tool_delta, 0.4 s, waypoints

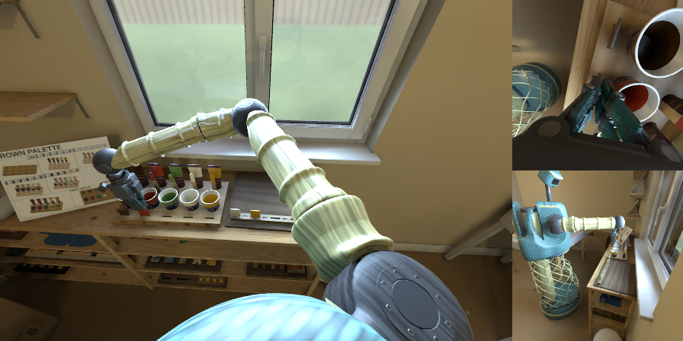R -476 636 494, 1 100 0, 5 0 100, 4. Base. Head -37 42. Camera 740, 0 67 74, 100 0 0

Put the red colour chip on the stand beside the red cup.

R499501510500501500496 B500500500
